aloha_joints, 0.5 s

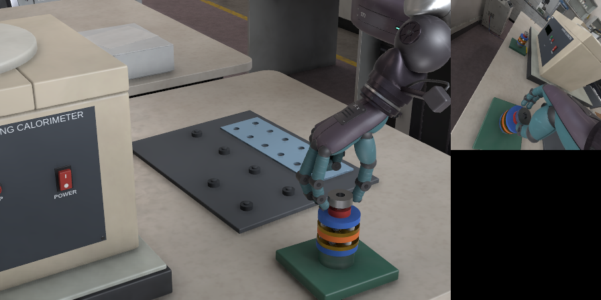R joints -56 53 -9 87 -51 34 108, 498 374 128, 0 0 -100, 97 -25 0, 37, tips 15 20 124, 24 72 125, 6 73 125, -10 40 66, -22 39 59. Torso joints 727. Base. Camera 1063 1105 631, -42 -80 -43, -88 47 -1
[-0.986, 0.927, -0.163, 1.524, -0.883, 0.602, 1.882, 0.38, 0.015, 0.020, 0.124, 0.024, 0.072, 0.125, 0.006, 0.073, 0.125, -0.010, 0.040, 0.066, -0.022, 0.039, 0.059, 0.727, 0.000, 0.000, 0.000]

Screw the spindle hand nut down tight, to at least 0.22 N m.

[-1.007, 0.877, -0.336, 1.696, -1.245, 0.031, 1.723, 0.32, 0.015, 0.019, 0.124, 0.024, 0.063, 0.125, 0.006, 0.066, 0.125, -0.010, 0.040, 0.066, -0.021, 0.039, 0.060, 0.727, 0.000, 0.000, 0.000]
